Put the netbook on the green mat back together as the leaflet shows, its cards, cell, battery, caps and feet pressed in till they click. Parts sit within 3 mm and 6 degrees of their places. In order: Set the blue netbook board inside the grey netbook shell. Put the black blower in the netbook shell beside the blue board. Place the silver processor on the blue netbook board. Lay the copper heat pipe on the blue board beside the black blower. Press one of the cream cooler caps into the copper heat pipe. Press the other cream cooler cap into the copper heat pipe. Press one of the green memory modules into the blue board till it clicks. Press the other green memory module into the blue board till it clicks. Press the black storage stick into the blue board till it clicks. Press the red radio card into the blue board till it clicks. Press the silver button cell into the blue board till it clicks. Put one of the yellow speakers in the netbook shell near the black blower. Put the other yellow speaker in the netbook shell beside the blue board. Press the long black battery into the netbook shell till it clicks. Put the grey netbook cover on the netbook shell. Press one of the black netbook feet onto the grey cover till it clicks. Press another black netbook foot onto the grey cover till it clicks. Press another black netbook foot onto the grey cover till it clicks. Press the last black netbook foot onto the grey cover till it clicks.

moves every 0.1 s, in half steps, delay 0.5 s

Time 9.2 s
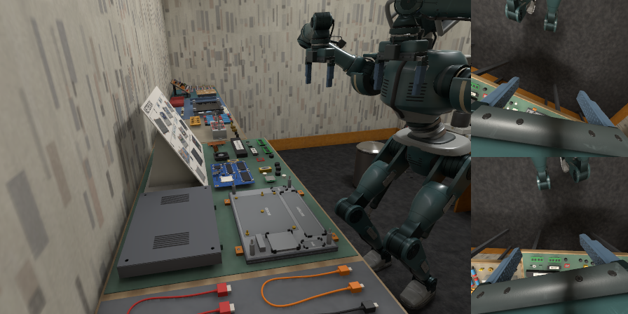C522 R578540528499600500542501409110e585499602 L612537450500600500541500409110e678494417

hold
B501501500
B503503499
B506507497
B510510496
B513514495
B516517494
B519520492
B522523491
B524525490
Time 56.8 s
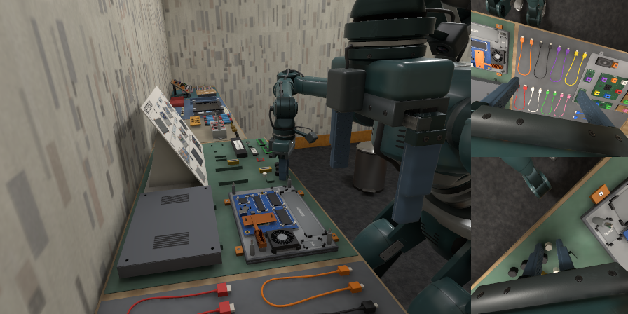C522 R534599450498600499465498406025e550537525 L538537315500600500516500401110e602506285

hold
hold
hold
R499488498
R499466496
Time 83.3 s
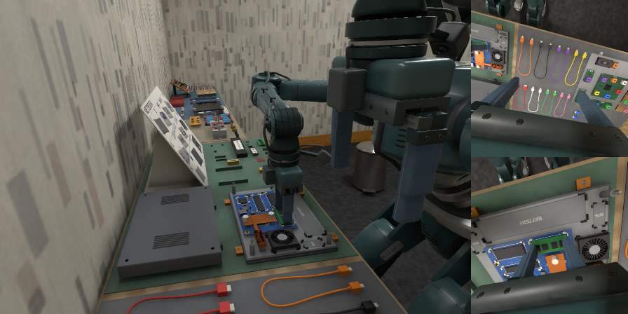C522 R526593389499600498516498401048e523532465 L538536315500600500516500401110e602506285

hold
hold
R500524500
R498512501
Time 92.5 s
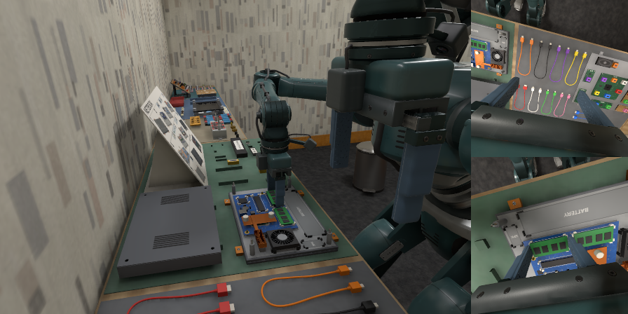C522 R523593409499600498516499401067e526533485 L538537315500600500516500401110e602507285

R498502501
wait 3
R500500500500500500510
R500500500500500500504
hold
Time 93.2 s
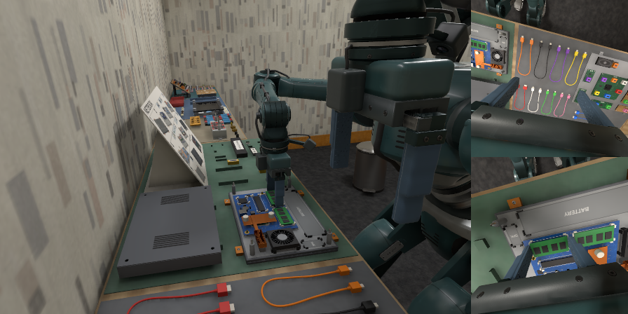C522 R523593409499600498516499401067e526533486 L538537315500600500516500401110e602507285

hold
R497498499
R497492499
R497490499
R497494499
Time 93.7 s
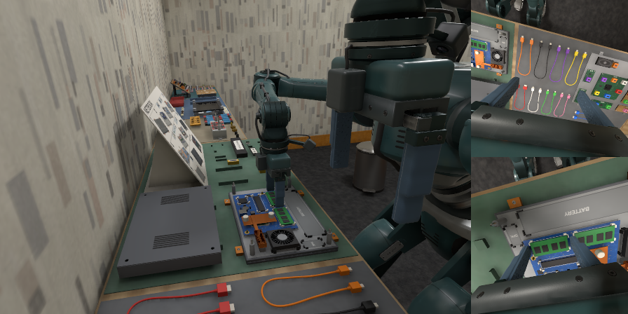C522 R523593409499600498516499401071e526533486 L538537315500600500516500401110e602507285

hold
R500500500
hold
R500500500500500500477
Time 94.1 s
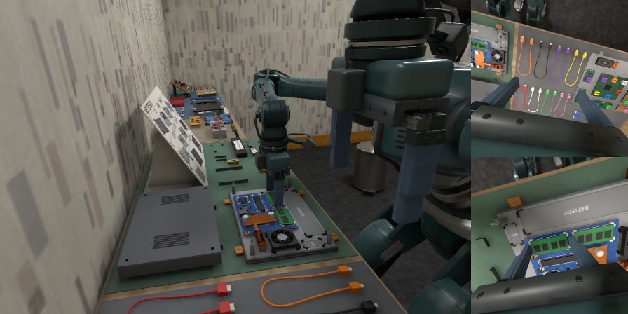C522 R523592409499600498516498401071e526533486 L538537315500600500516500401110e602507285

hold
hold
hold
hold
hold
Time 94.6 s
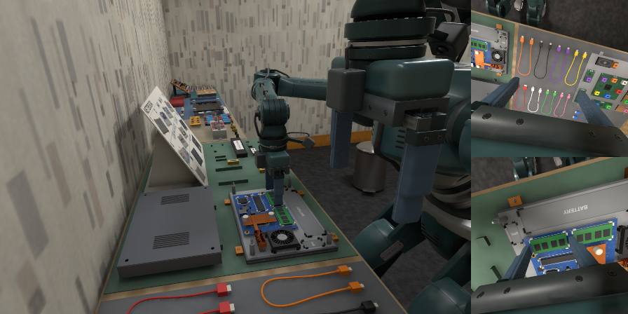C522 R522592409499600498516498401071e526532486 L538537315500600500516500401110e602507285

R500502500
R500508500
R501516502
R501520502
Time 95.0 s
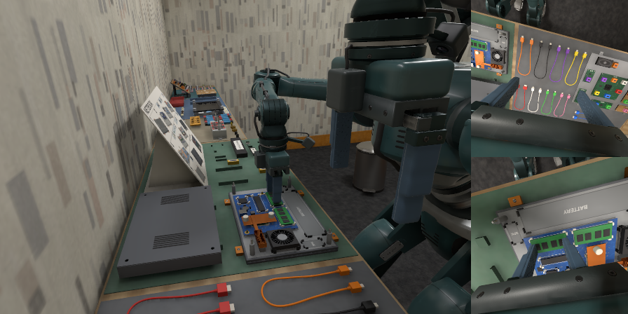C522 R522592409499600498516498401048e526532486 L538537315500600500516500401110e602507285

R501528502
R501536502
R501540502
hold
R501538502
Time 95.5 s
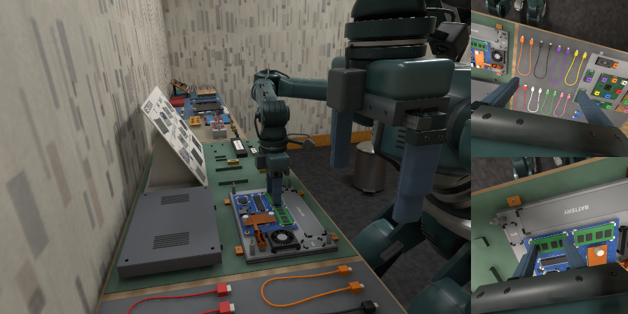C522 R522593409499600498516498401048e526533486 L538536315500600500516500401110e602507285

hold
R501526502
R501506502
R501494502
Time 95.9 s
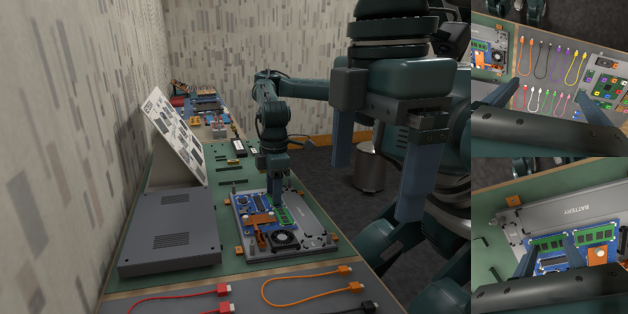C522 R522593409498600498516499401048e526533486 L539536316500600500516500401110e602507285

hold
R500494500
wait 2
R498484508500500500540
R497468521500500500540
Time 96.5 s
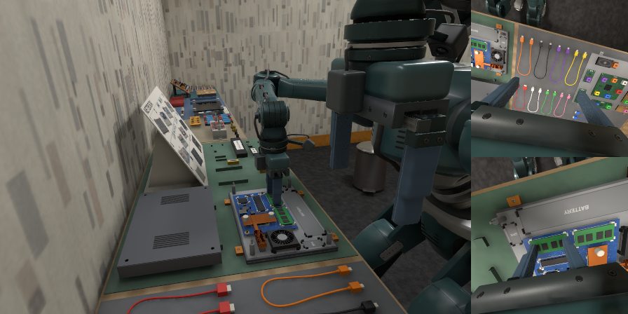C522 R522593409499600499516499401048e526533486 L538537315500600500516500401110e602507285

R496470553500500500538
R494484583
R491496604e543498596
R491498611e554502601
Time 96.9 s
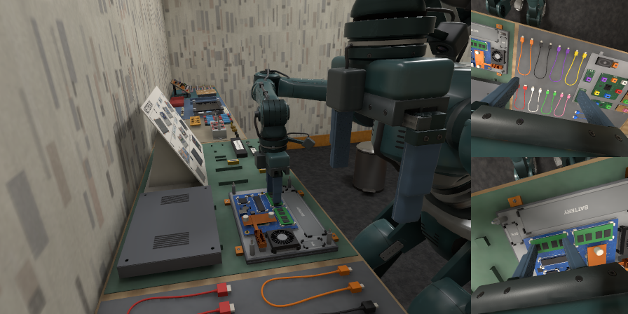C522 R522592409499600498516498401048e526533486 L538536315500600500516500401110e602507285

R492500613e563506600
R492502613e568510589
R490502614e575512585
R491500611e577510574
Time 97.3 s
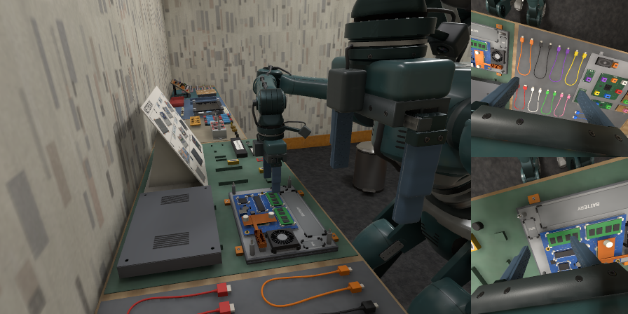C522 R521587420499600498516499401081e529531496 L538537315500600500516500401110e602507285

R492500613
R491500611
R489500612
R489500612
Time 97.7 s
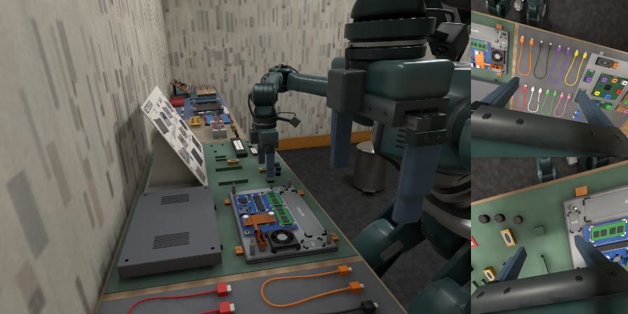C522 R519587443499600498516498401092e542532516 L538537315500600500516500401110e602507285

R489500612501500502500
R489502612
R490504609
R491506599500500500500
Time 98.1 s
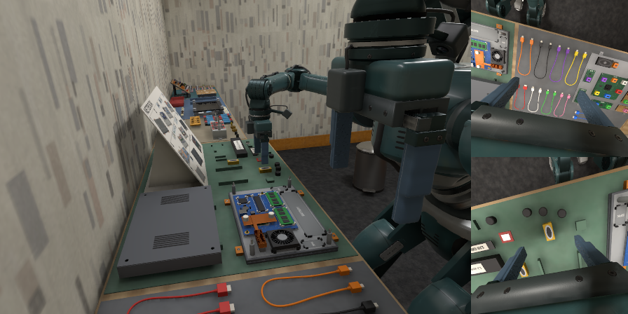C522 R517587467499600498516499401092e559535531 L538537315500600500516500401110e602507285

R492516579
R495524551
R496518524
R500506507
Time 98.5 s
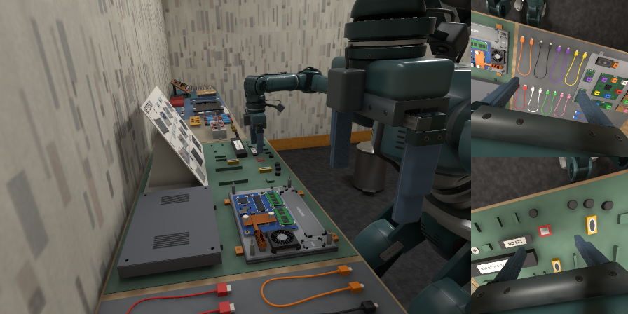C522 R515587491498600499516499401092e575539539 L538537315500600500516500401110e602507285

hold
hold
R501510497
R499520496
